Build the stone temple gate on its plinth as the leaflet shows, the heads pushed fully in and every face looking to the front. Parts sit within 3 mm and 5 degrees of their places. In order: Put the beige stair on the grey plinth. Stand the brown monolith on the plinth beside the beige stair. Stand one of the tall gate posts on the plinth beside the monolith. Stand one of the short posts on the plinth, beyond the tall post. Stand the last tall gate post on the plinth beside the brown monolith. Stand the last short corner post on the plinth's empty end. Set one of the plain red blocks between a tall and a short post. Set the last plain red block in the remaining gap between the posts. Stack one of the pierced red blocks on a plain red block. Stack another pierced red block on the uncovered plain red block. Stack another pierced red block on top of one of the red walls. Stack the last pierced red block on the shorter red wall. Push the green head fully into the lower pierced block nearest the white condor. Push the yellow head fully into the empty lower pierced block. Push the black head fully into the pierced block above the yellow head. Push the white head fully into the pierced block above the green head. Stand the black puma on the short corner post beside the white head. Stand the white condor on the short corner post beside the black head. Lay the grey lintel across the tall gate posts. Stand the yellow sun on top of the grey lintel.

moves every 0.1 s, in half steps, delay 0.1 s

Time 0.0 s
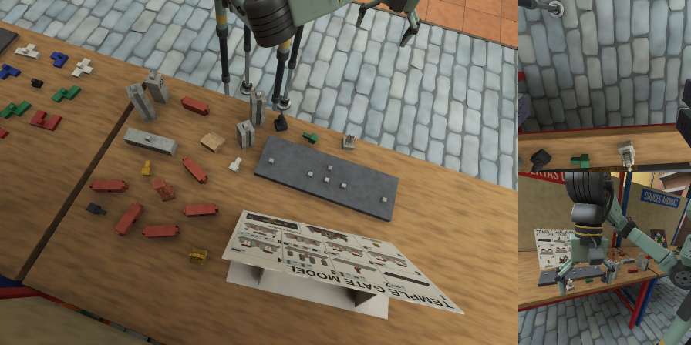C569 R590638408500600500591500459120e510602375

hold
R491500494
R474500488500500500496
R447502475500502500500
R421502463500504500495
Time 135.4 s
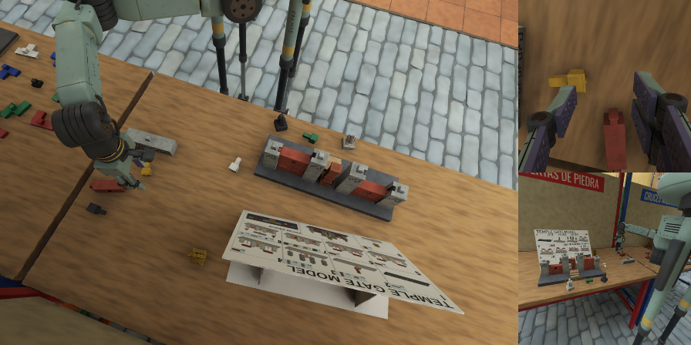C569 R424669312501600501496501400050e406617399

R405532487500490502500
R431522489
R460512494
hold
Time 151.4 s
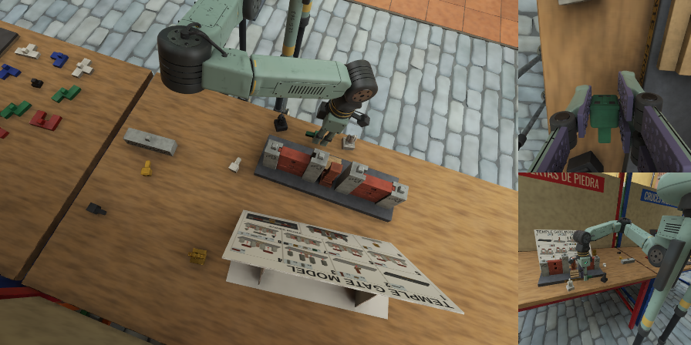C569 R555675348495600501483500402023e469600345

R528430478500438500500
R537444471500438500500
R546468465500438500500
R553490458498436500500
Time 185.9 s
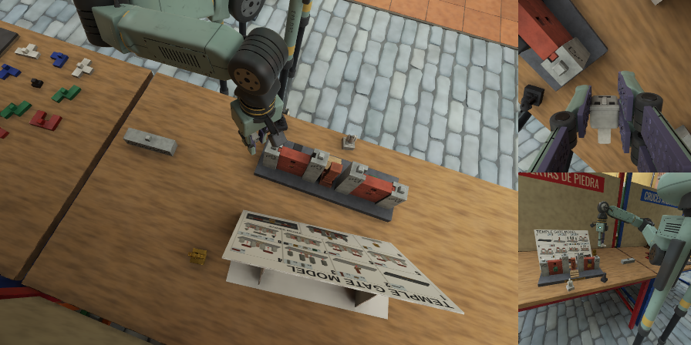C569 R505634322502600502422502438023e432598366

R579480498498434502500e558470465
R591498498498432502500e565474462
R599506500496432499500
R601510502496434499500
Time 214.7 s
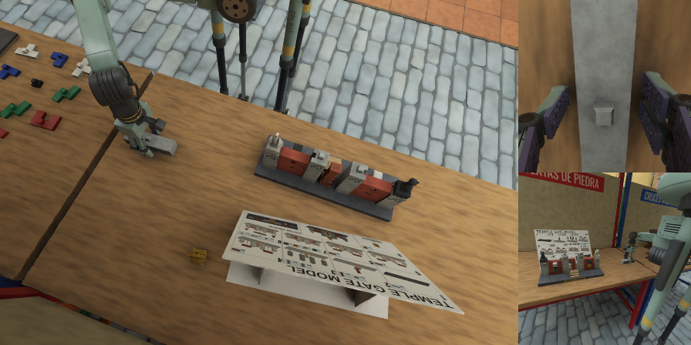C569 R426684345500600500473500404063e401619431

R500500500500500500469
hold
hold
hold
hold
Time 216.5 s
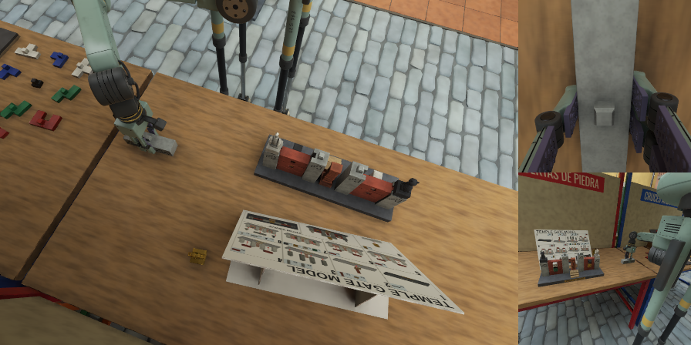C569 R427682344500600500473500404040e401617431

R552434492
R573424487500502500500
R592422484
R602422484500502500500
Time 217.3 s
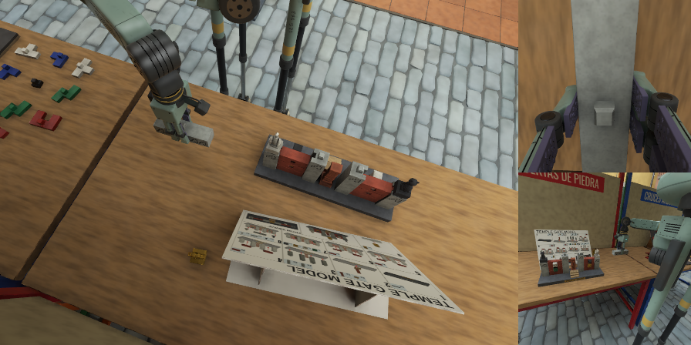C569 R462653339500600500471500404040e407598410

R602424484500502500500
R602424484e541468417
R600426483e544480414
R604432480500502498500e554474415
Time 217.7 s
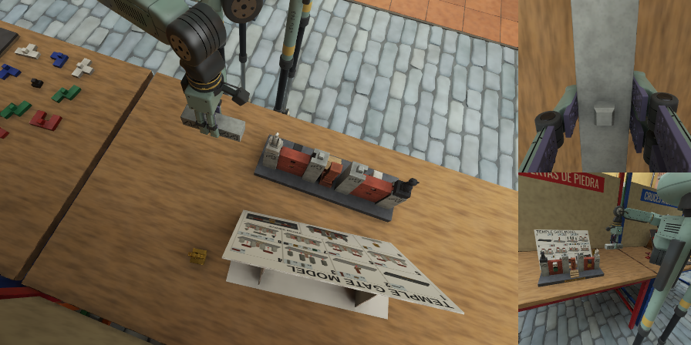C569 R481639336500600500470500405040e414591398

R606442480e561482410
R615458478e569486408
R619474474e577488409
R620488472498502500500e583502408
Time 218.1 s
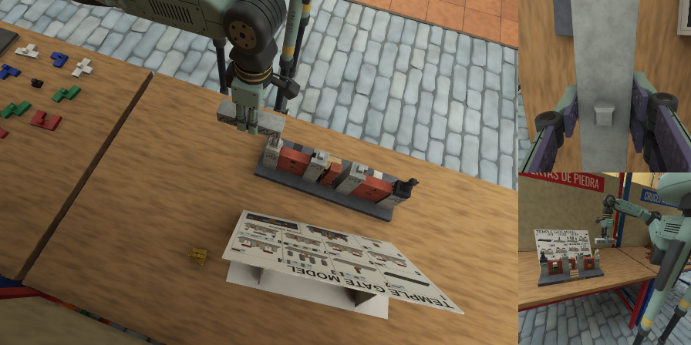C569 R506629330500600501469501405040e431586375

R622494473e588504415
R622500473500502500500
R624500471
R616510468498502498500e599510439
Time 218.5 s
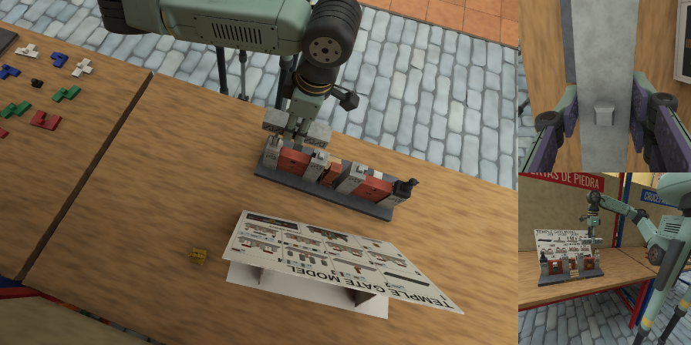C569 R532628325499600501467501405040e451586358

R607522466e591534439
R593544464498502498500e581540448
R572554465
R551550472
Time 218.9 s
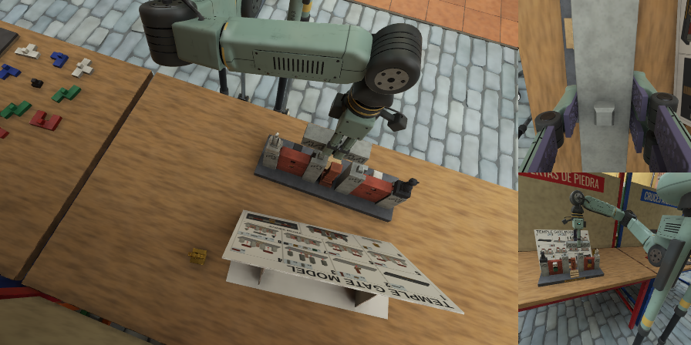C569 R552636318500600501466501406040e469592348

R529536480
R512520490
hold
hold
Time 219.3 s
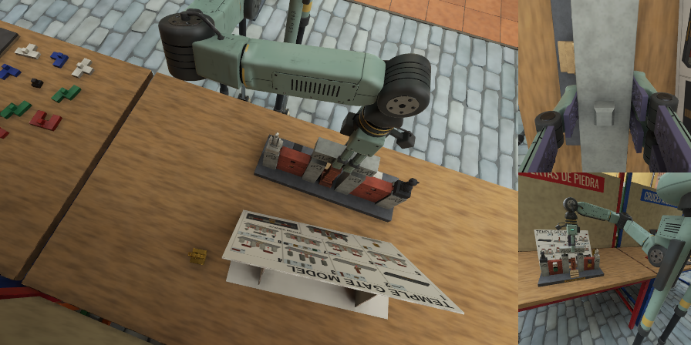C569 R556642315500600500466500406040e472595346

hold
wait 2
R500498500
R500502500
R500506500
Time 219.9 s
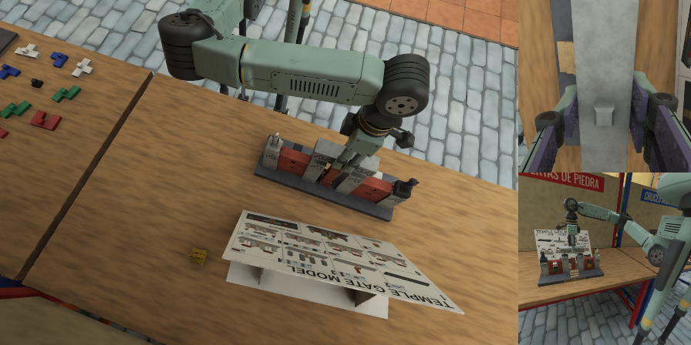C569 R556642315500600500466500406040e472595346

R498508500
R498508500
R500506500
R500506502
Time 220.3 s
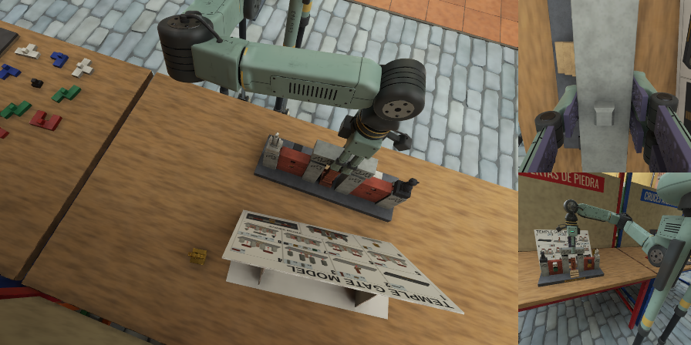C569 R556644315500600500466500406040e472596345

R500508500
R500508500
R500506500
R500504500
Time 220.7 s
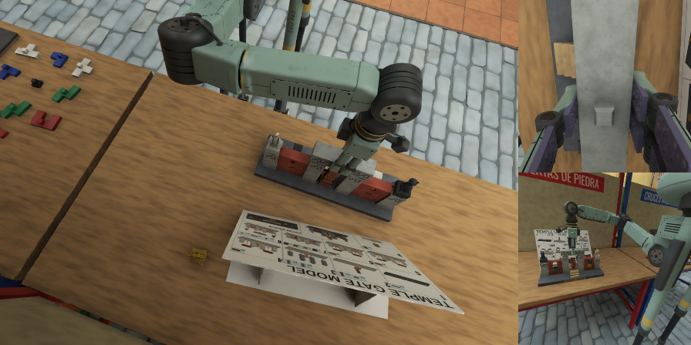C569 R556646315500600500466500406040e471597345

hold
hold
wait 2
R500500500500502500513
hold
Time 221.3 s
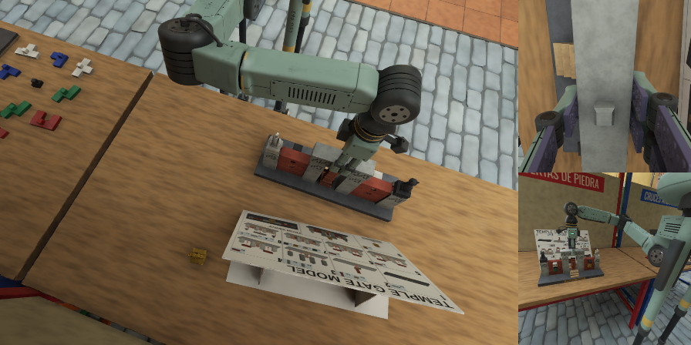C569 R556647315500600500466500406040e471597345

hold
hold
hold
hold
R500494500
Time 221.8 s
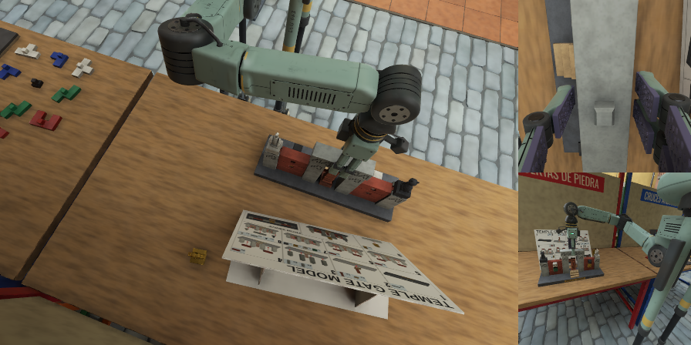C569 R556647315500600500465500406053e471597345

R500480500
R500458500
R500434502
R494426501500504500500
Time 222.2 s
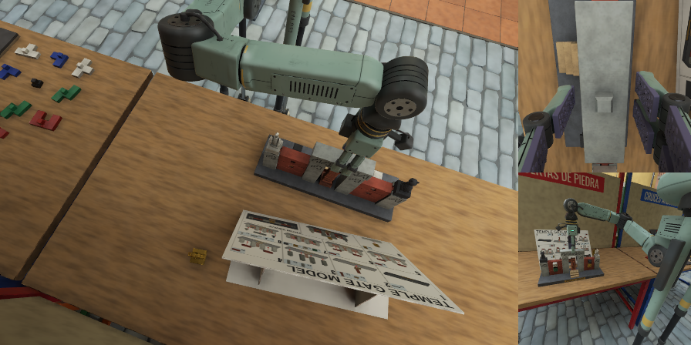C569 R555639315500600500465500406053e472593346

R482436501500514500500
R460462498500530500500
R434490496500546502500
R418514495500558502500
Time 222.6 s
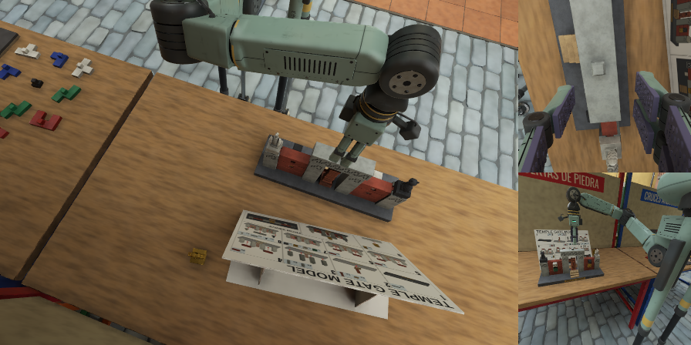C569 R548630315500600500448500415053e467588350

R410526496500564500500
R407530497500568500500e419516528
R405532497502568500500e421532524
R406532495502570500500e424526531
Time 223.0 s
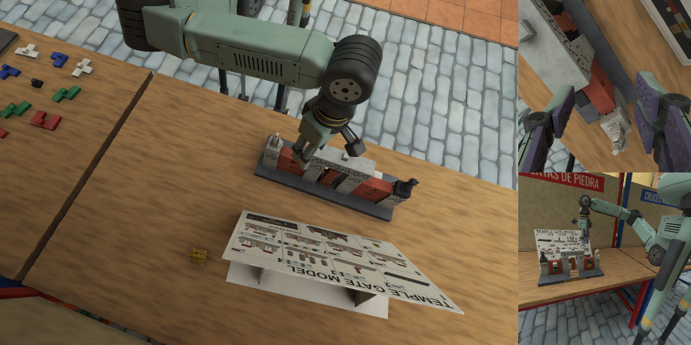C569 R529636314500600500414500448053e450591356

R404532495500570500500
R407530497500568500503
R403532497500568502500
R406532491502568502500
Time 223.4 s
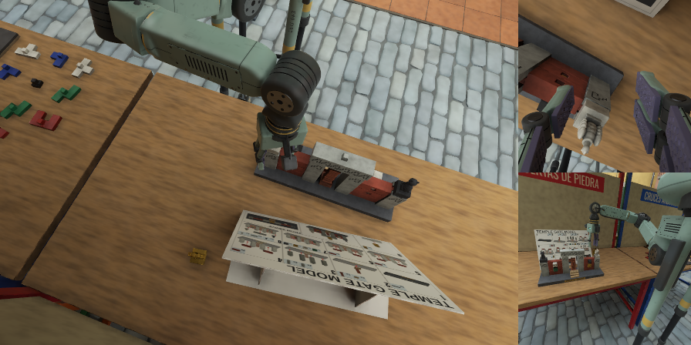C569 R509643313500600500400500496056e436592366

R411530486502568500500e452518537
R422530471500570500500e462534520
R435528453500568500500e481528505
R444526434500568502500e502514490
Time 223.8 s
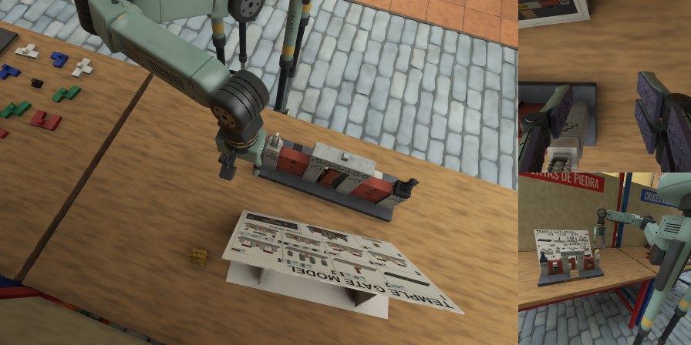C569 R492649308501600500410501544056e428597371

R450526421500568502500
R455526416500568502500
R457526414500568500500
R457524412498570502503
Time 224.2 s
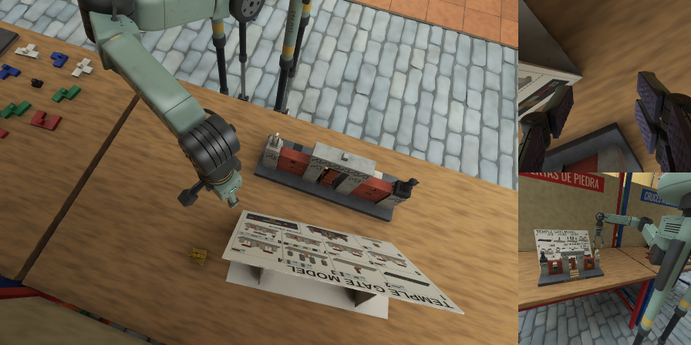C569 R482654291501600501442499581056e432599365

R455526412498570502500
R457526412498568502500
R457526412498568502500
R462528419498564502500
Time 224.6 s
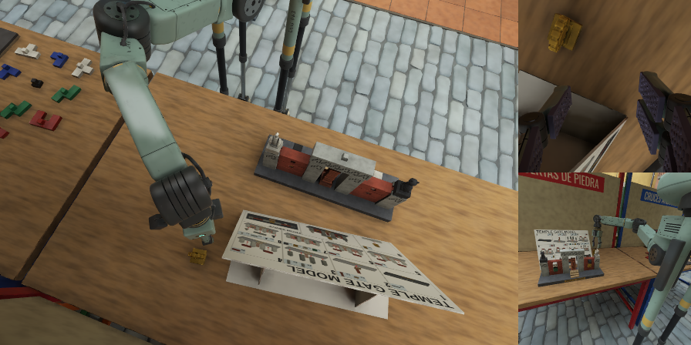C569 R474659275500600501482499598059e438601359

R468534432498554502500
R477534452498538502500
R486532472498520502500
R496522487498508502500
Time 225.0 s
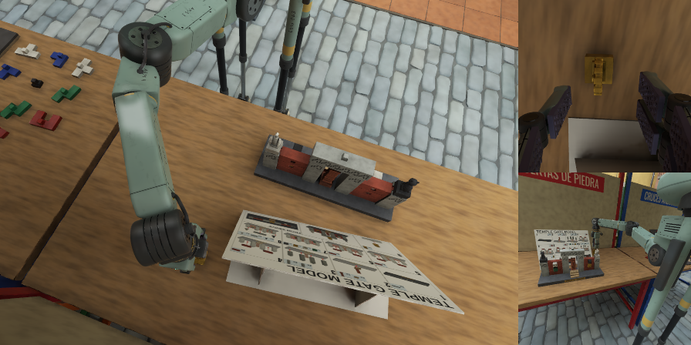C569 R468666263500600501517499599059e448607351

hold
R502502498498500500500
hold
R500500500
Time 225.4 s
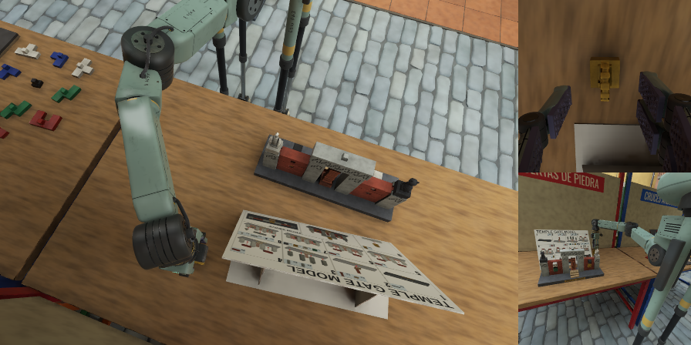C569 R467668262500600500519500598059e449609350

R500502500
R500508500
R502520500
R502530500
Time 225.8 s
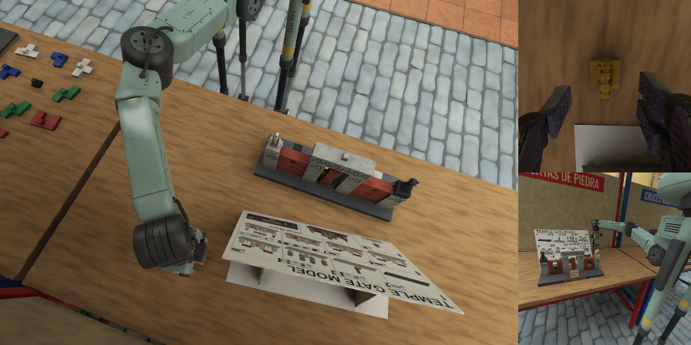C569 R467669262500600500519500598059e448610350

R500542500
R498548500
R500552500
R502548500
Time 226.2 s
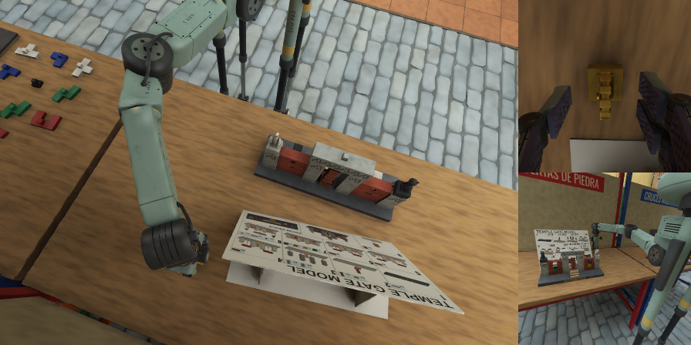C569 R467679262500600500519500598059e447614350

R500538500
R500526500
R500514500
R500506500
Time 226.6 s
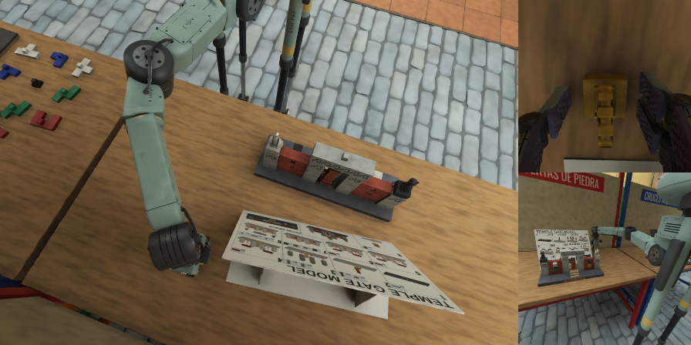C569 R468685262500600500519500598059e447617350

hold
hold
R500500500500500500469
hold
hold
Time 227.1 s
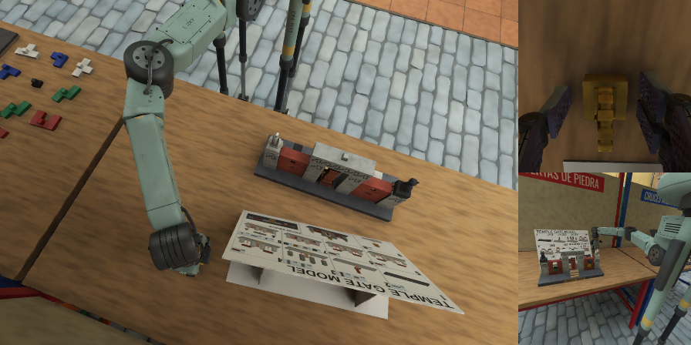C569 R467685262500600500519500598057e447617350

hold
hold
hold
hold
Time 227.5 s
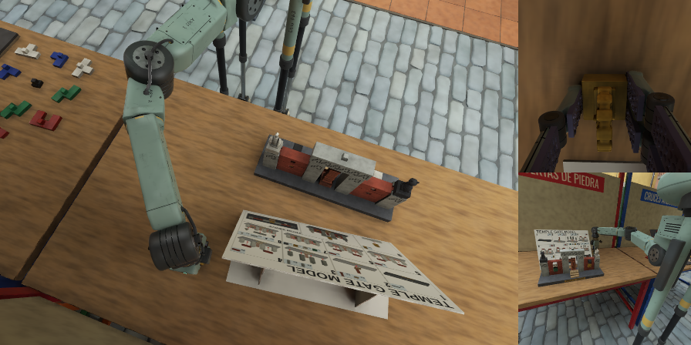C569 R467685262500600500519500598036e447617350

hold
hold
hold
R500500500500500500490
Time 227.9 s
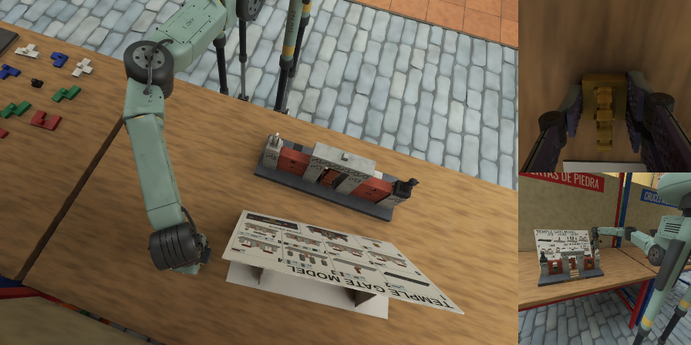C569 R467685262500600500519500598036e447617350

hold
hold
hold
hold
R503484509500490500500
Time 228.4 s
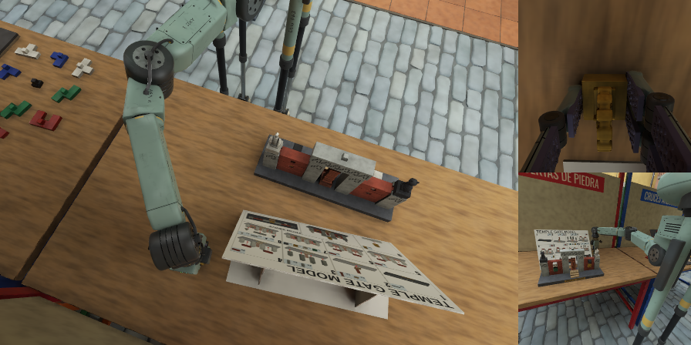C569 R467685262500600500519500598035e447617350

R507466519500478500500
R510436536500460500500
R512414551500446500500
R515400559500438500500
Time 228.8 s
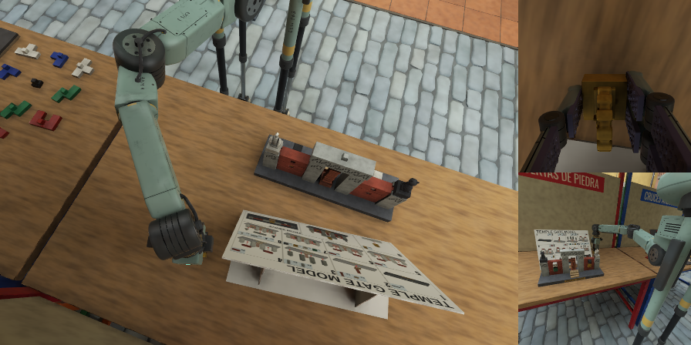C569 R469676267500600499498501600035e443613353

R516396563502434498500
R518392564502430498500
R518394564502430500500
R518392564502430500500
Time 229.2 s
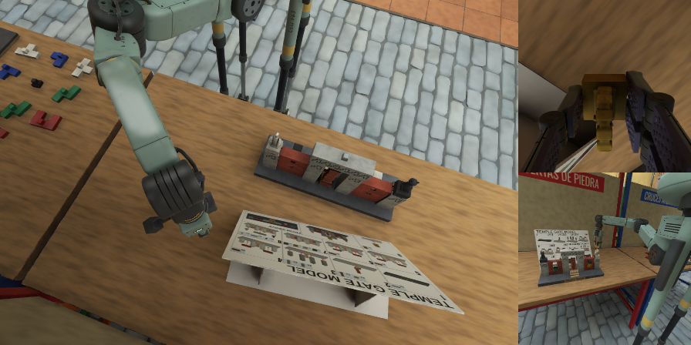C569 R473655280500600499452501588035e436601362

R520396564502432500500
R530406568502430500500
R544426568504430501500
R563448573504430499500e496488512
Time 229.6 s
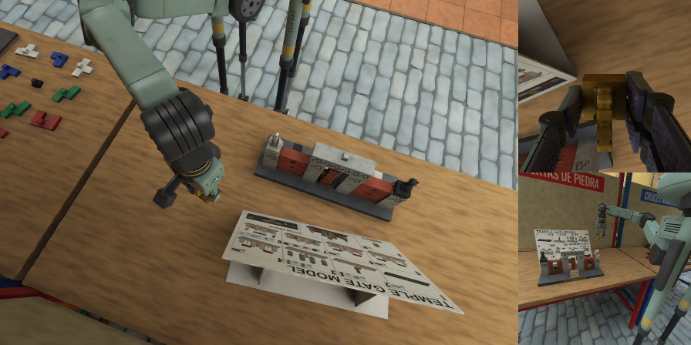C569 R479633295500600499413500549035e432589371

R579466577502430498500e497496504
R591480579502430500500e502500498
R595486578502432500500
R599488576502430498500
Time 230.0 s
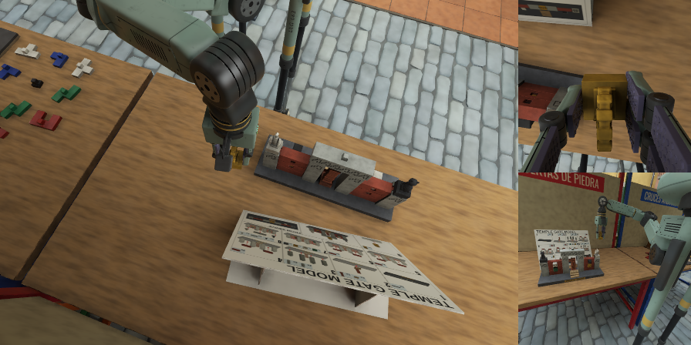C569 R497628311499600499400499502035e433589371

R600490571502430498500
R607494553502430498500
R611498528502430498500
R617504500502430498500
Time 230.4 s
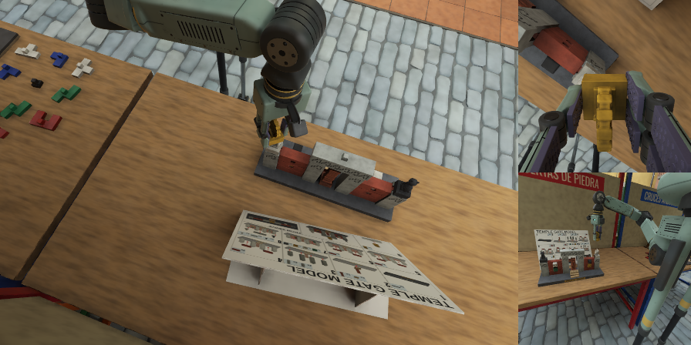C569 R518626322500600500411500454035e441589363

R622508483500430500500
R623510477500432500500
R621510475498432498500
R603518478498442498500
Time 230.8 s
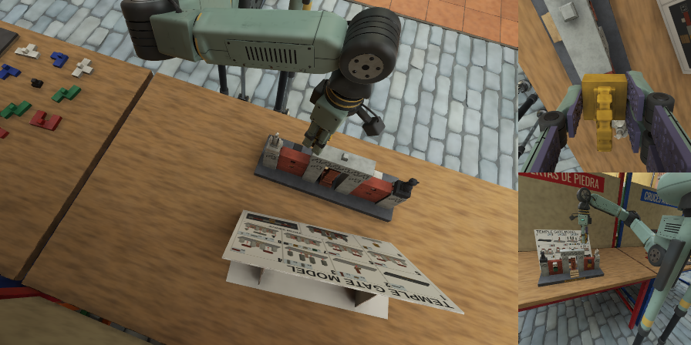C569 R540628319499600501439500421035e457591352

R586524481498452498500
R553528488498472498500
R526524492498486498500
R507516497
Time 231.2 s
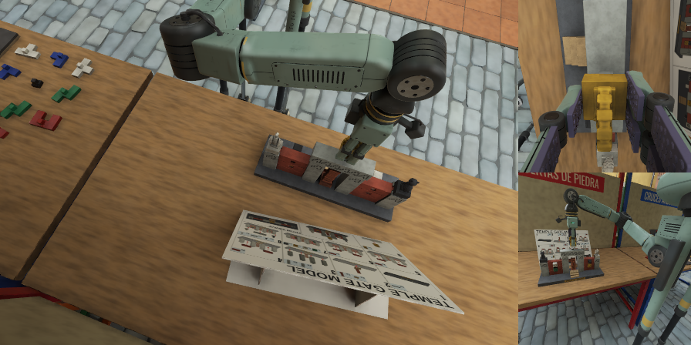C569 R555633315500600500465500406035e474595345

R502506498500498500500
hold
R500498500
hold
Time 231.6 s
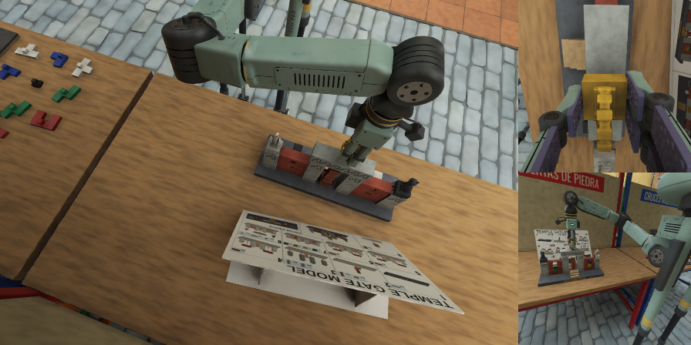C569 R556634315500600500466500406035e474596345

R500502500
R500506498
R500510498
R500510498
R498510500
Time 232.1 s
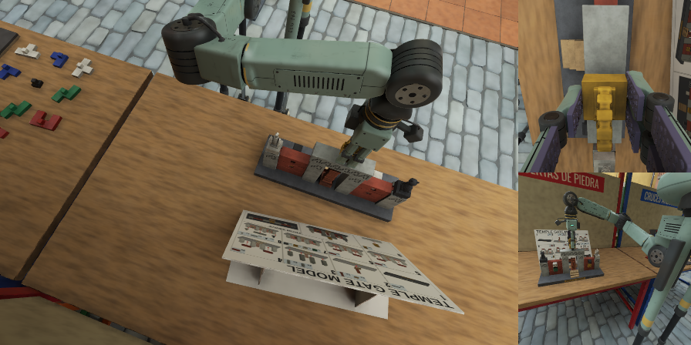C569 R556636315500600500466500406035e474596345

R498510500
R500512500
R500512500
R500510500
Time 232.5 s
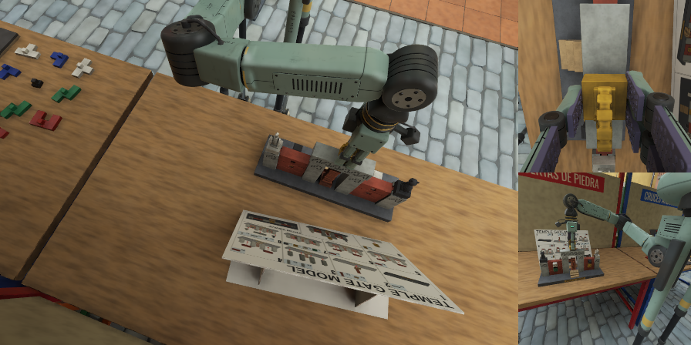C569 R556638315500600500466500406035e473598344

R500508500
hold
R500502500
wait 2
R500502500500500500513
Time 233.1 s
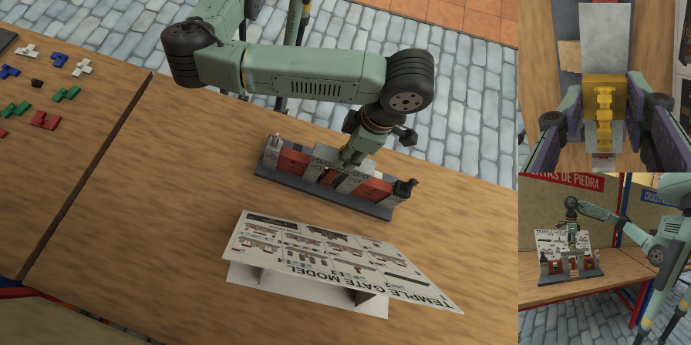C569 R556639315500600500466500406035e473598344

hold
hold
hold
hold
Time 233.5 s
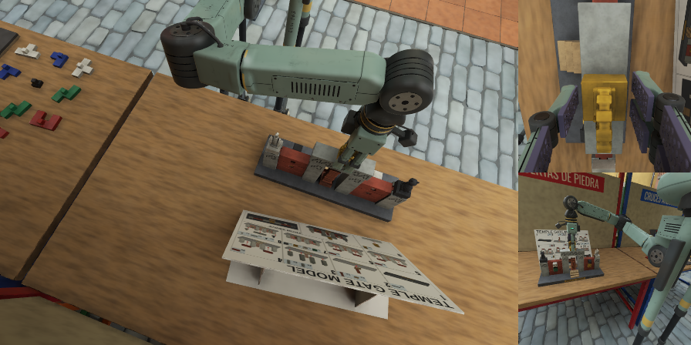C569 R556640315500600500466500406049e473598344

hold
R500490500
R500476502498500500500
R499448504494500497508
R495418507487500492500
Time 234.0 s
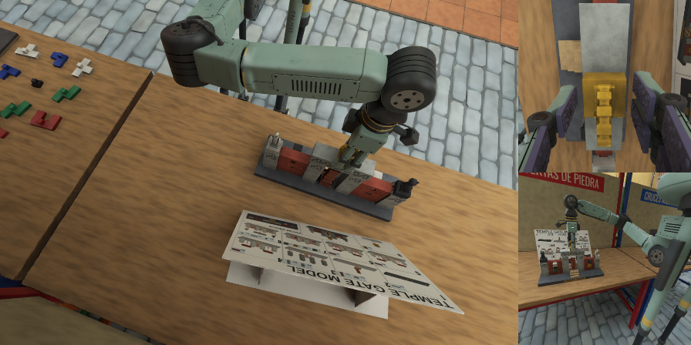C569 R556637315500600500466500406049e473597345

R490398515483500491519e480458521
R483398528485500492500
R477428543494500497517
R464468561508500503500
